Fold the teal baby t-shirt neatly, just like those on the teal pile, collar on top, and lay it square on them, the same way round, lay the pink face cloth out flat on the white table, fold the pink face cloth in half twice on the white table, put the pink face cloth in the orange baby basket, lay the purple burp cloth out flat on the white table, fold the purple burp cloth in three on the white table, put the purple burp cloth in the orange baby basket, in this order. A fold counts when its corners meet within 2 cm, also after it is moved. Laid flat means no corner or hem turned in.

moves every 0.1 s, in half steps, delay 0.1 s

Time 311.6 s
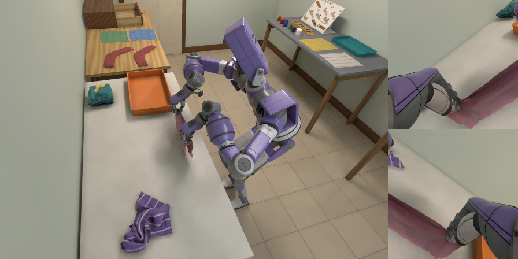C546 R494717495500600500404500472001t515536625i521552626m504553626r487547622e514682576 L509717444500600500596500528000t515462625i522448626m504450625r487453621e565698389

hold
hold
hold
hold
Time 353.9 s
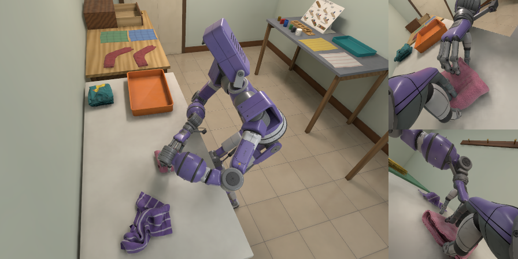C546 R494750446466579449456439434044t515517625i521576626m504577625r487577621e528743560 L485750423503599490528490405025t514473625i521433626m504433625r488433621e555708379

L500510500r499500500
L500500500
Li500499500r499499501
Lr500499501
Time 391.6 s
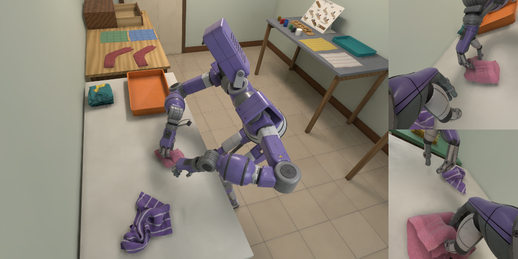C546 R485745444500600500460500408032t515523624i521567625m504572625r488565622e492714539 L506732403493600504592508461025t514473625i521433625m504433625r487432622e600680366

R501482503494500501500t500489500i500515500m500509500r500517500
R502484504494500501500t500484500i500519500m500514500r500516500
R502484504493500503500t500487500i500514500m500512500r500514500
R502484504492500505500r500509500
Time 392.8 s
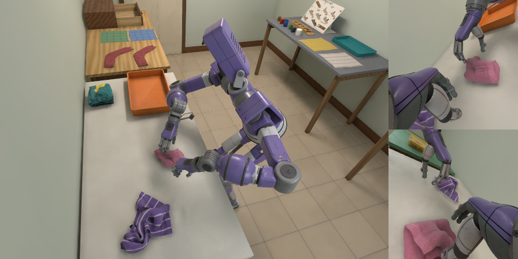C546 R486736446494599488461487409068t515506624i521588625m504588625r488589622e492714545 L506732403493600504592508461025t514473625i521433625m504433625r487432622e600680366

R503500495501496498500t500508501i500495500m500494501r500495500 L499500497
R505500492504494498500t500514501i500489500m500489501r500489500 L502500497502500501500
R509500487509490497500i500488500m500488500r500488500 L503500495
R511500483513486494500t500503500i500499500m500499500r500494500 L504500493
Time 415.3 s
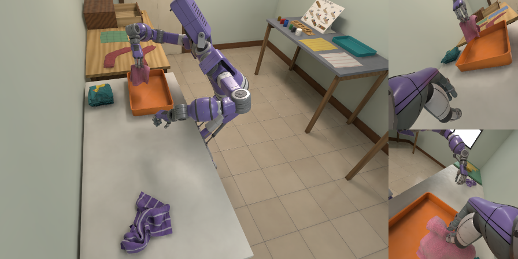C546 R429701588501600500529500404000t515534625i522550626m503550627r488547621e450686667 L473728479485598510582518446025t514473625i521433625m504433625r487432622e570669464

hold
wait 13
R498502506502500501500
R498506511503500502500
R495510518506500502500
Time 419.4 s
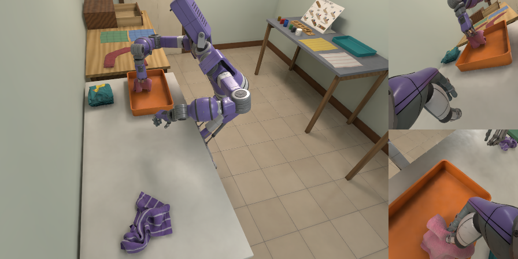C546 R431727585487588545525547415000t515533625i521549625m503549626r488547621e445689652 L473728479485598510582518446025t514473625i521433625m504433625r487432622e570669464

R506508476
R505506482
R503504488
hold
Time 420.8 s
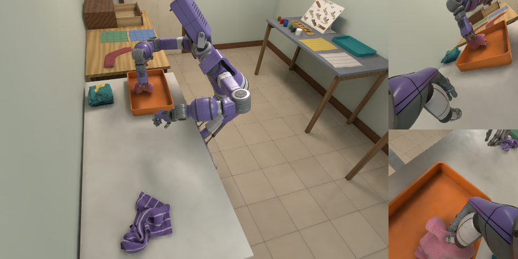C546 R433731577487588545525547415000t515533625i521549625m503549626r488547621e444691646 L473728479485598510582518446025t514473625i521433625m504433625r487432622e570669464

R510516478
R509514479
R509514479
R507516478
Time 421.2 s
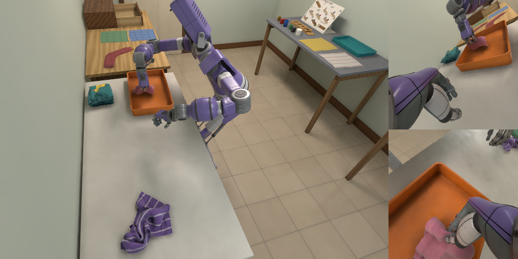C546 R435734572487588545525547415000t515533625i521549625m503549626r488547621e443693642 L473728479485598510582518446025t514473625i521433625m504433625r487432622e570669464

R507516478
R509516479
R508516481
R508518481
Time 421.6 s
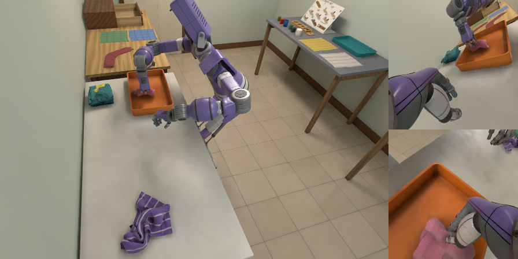C546 R437737568487588545525547415000t515533625i521549625m503549626r488547621e443695638 L473728479485598510582518446025t514473625i521433625m504433625r487432622e570669464

R506516480
R507516478
R507516478
R508518481
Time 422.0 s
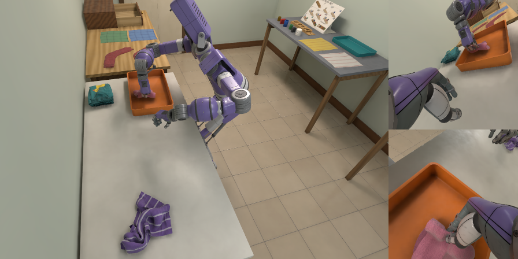C546 R438741564487588545525547415000t515533625i521549625m503549626r488547621e444697634 L473728479485598510582518446025t514473625i521433625m504433625r487432622e570669464

R508516481498500499500
R508516481
R506516480498500499500
R506516480497500501500e502504487
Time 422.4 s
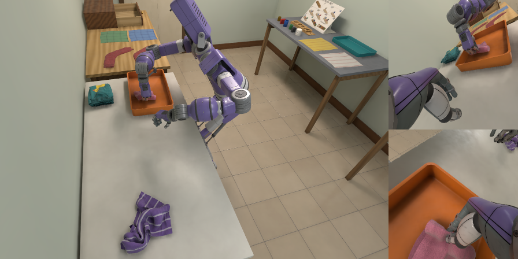C546 R440744560487589544525546415000t515533625i521549625m503549626r488547621e444699631 L473728479485598510582518446025t514473625i521433625m504433625r487432622e570669464

R505514482496500499500e501502491
R505512484
R505510489
R504508491498500499500
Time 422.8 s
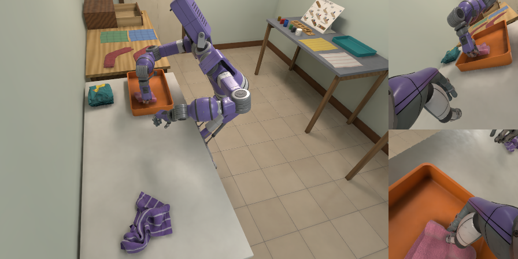C546 R441747556488590543525544414000t515533625i521549625m503549626r488547621e444700629 L473728479485598510582518446025t514473625i521433625m504433625r487432622e570669464

hold
hold
hold
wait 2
R500500500496500499500
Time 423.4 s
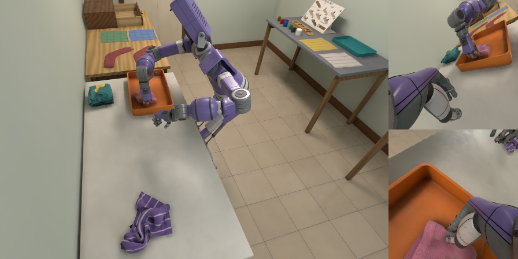C546 R441748555488590542526544414000t515533625i521549625m503549626r488547621e445701628 L473728479485598510582518446025t514473625i521433625m504433625r487432622e570669464

R499498502492500497500
R501498503488500497500
R501496503483500496500
R499496504480500494500
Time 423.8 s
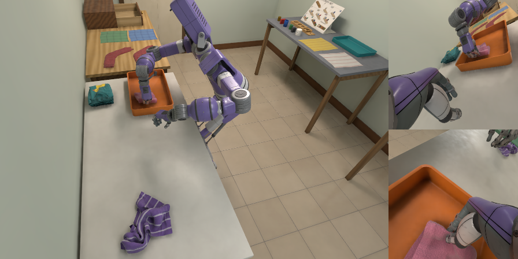C546 R441748555489593536526538411000t515534625i521549625m503549626r488547621e445701630 L473728479485598510582518446025t514473625i521433625m504433625r487432622e570669464

R497496505477500492500
R497498505476500494500
R498498506476500494500
R498496506476500494500
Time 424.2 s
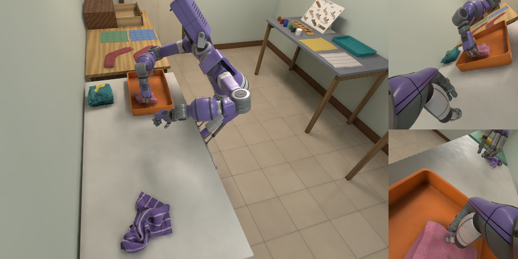C546 R441747556494598520528521406000t515534625i521549625m503549627r488547621e447705638 L473728479485598510582518446025t514473625i521433625m504433625r487432622e570669464

R498498506474500493500
R498498503475500491500
R497498505475500491500
R497498505476500494500
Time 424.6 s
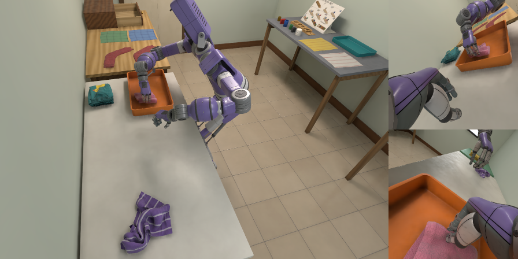C546 R441747556499600503528503404000t515534625i521549625m503549627r488547621e450709646 L473728479485598510582518446025t514473625i521433625m504433625r487432622e570669464

R499498504476500494500
R499498504478500493500
R499500504480500494500
R498500503486500496500
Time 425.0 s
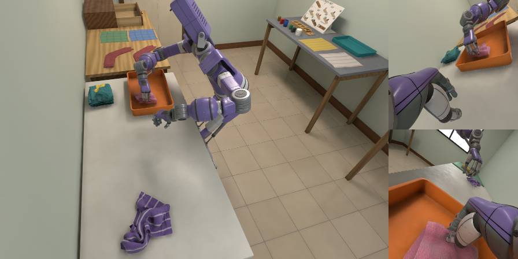C546 R441746557504599486528486405000t515534625i521550625m503549627r488547621e453713653 L473728479485598510582518446025t514473625i521433625m504433625r487432622e570669464

R499500502489500498500
hold
R500500500
hold
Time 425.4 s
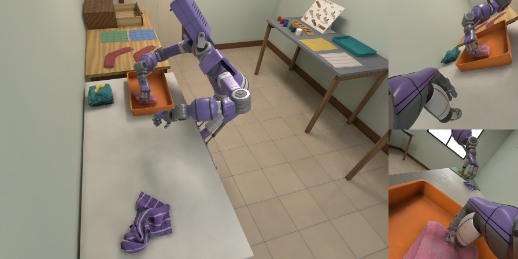C546 R441746557505598480528479406000t515535625i521550625m503550627r488547621e456715655 L473728479485598510582518446025t514473625i521433625m504433625r487432622e570669464

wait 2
R502500497
R505500496503500499500
R507502493506500502500
R508502491511500502500
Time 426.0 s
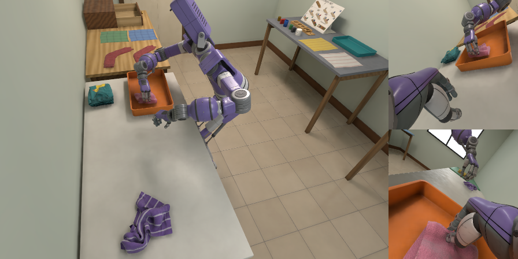C546 R441746556505598481528480406000t515535625i521550625m503550627r488547621e455715655 L473728479485598510582518446025t514473625i521433625m504433625r487432622e570669464

R511504490512500503500
R512504489512500503500e486486481
R513504487512500503500
R515502488514500504500
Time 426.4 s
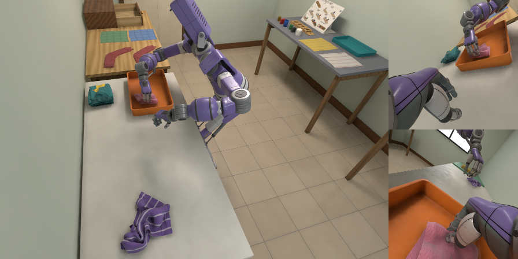C546 R443747555503599489528488405000t515534625i521550625m503549627r488547621e453713652 L473728479485598510582518446025t514473625i521433625m504433625r487432622e570669464

R514502490514500504500
R511504490514500504500
R514504490512500503500
R514504490512500503500
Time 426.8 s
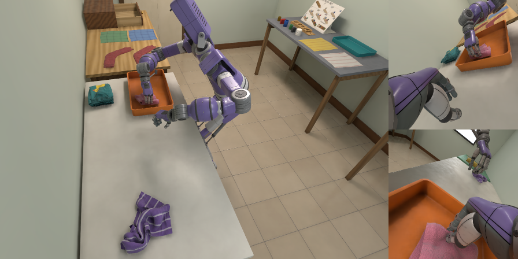C546 R445748553500600499528499404000t515534625i521550625m503549627r488547621e451711647 L473728479485598510582518446025t514473625i521433625m504433625r487432622e570669464

R513504492512500503500
R511504490511500502500
R509504494508500503500
R506502494
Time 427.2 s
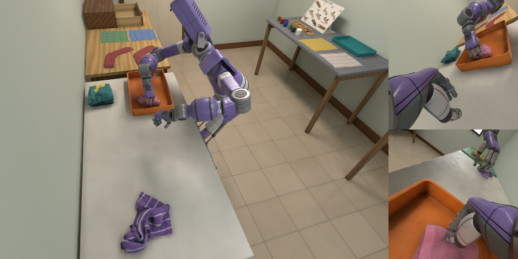C546 R448748551498600508528508404000t515534625i521549625m503549627r488547621e449710642 L473728479485598510582518446025t514473625i521433625m504433625r487432622e570669464

R504500498503500499500
hold
hold
hold
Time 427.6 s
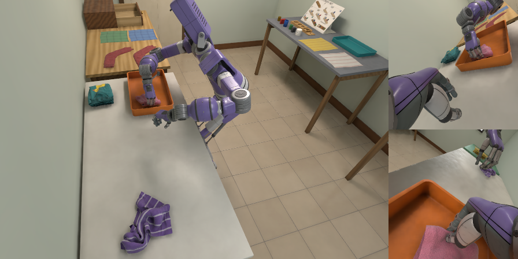C546 R449749551498599510528510405000t515534625i521549625m503549627r488547621e449709640 L473728479485598510582518446025t514473625i521433625m504433625r487432622e570669464

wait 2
Rt504533485i498482491m502490493r500502501
Rt501517494i499496498m501502498r499509501
Rt500499499i500511500m500511499r500516501
Rt500492500i500516500m499515499r500517500
Rt500489500i500514499m500514499
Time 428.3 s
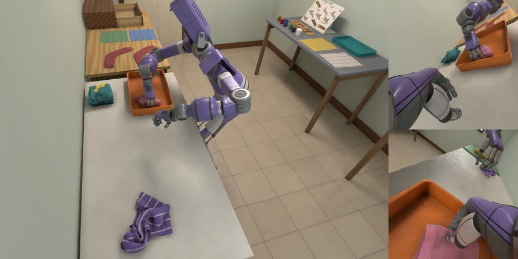C546 R449749551498599510528510405006t515535624i521556626m504557626r487558622e449709640 L473728479485598510582518446025t514473625i521433625m504433625r487432622e570669464

Ri500510499r500506499
Rt500494500i500503500m500503500
hold
Rm500499500
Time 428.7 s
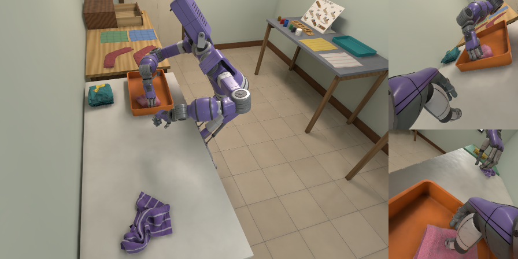C546 R449749551498599510528510405027t515526624i521568625m504568625r487567621e449709640 L473728479485598510582518446025t514473625i521433625m504433625r487432622e570669464

R500498500t499498500i500499500
R500498500499500502500t499499501
R500498500
R500498500t500501501
Rt500501500
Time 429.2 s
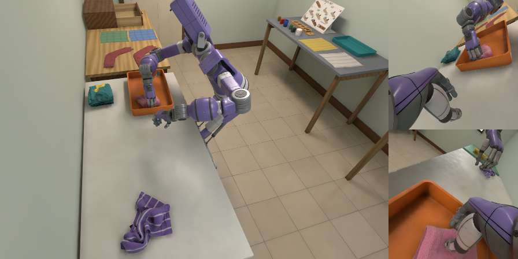C546 R449748551497600510528510405028t515524625i521567625m504567625r487567621e449709641 L473728479485598510582518446025t514473625i521433625m504433625r487432622e570669464

R499498497t500501500
Rt500501500
Rt500501500
hold
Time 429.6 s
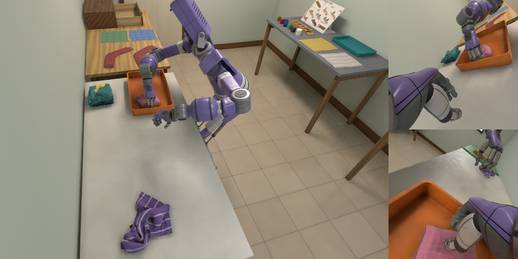C546 R449748550497599510528510405026t515526625i521567625m504567625r487567621e449709640 L473728479485598510582518446025t514473625i521433625m504433625r487432622e570669464

hold
R500490500t500496500i500504500m500504500r500504500
R501478498
R501466498497500501500
R502460501496500499500
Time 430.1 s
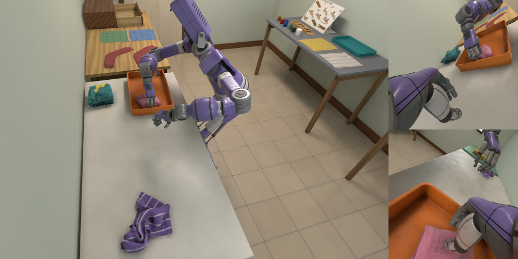C546 R449745550497600509528510405032t515523625i521570625m504571625r487571621e448708640 L473728479485598510582518446025t514473625i521433625m504433625r487432622e570669464

R499458504494500498500
R498464511492500497500
R491470528489500495500
R487474546484500495500
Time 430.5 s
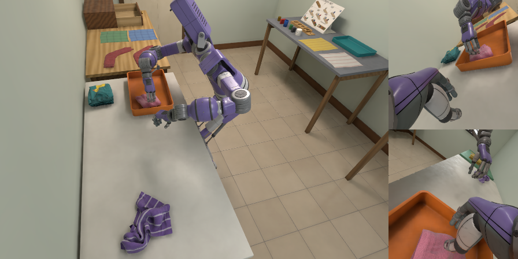C546 R449737552498600504528504404033t515522625i521571625m504571625r487571621e447706642 L473728479485598510582518446025t514473625i521433625m504433625r487432622e570669464

R484480561482502495500
R482484567480500494500
R484490566481500492500
R484496561483500494500e534498572
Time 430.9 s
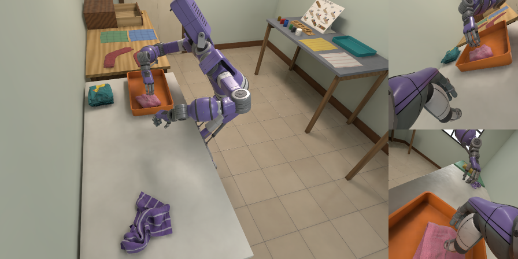C546 R445733564502600490528490405034t515522625i521571625m504571625r487571621e452706657 L473728480485598510582518446025t514473625i521433625m504433625r487432622e570669464

R483500558484500495500e535496568
R485504557486500496500
R486506555486500496500
R485506557486500496500
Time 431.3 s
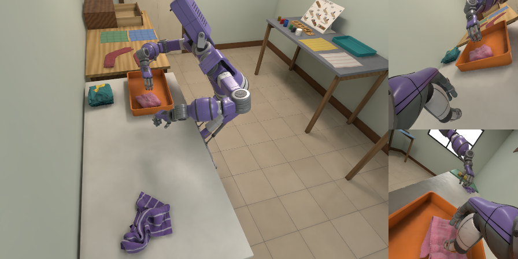C546 R442733575505598479527478406034t515522625i521571625m504571625r487571621e459706671 L473728479485598510582518446025t514473625i521433625m504433625r487432622e570669464

R483510558486500496500
R486512555486500496500
R488514552486500496500
R489514546491500496500
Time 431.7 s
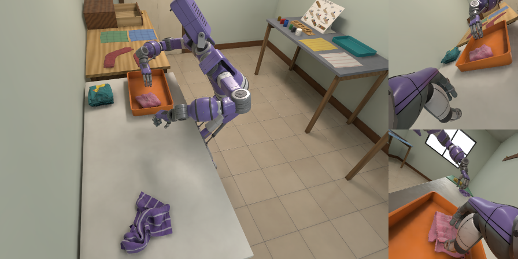C546 R439734587508595469526468409034t515522625i521571625m504571625r487571621e467706681 L473728479485598510582518446025t514473625i521433625m504433625r487432622e571669464

R490514534494500498500
R492510523497500498500
R497506512497500498500
hold
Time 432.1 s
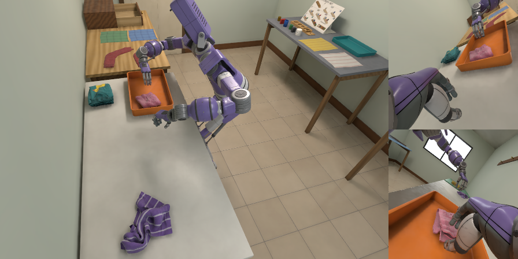C546 R438737593510593464526463411034t515522625i521571625m504571625r487571621e472706685 L473728479485598510582518446025t514473625i521433625m504433625r487432622e571669464

hold
hold
R501502496500502500500
R500502493498506499500
R499502490494512498500
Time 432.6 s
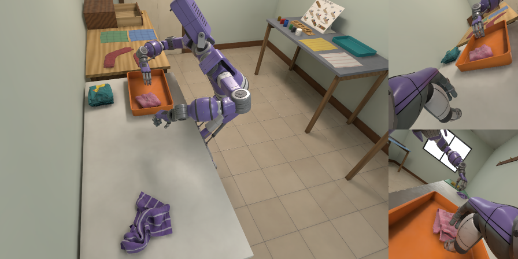C546 R438737593510593463525462411034t515522625i521571625m504571625r487571621e472706686 L473728479485598510582518446025t514473625i521433625m504433625r487432622e570669464

R499502487491516499500
R500506486489520498500e514498511
R499506483489522498500e516498513
R500506481487522498500e517500514
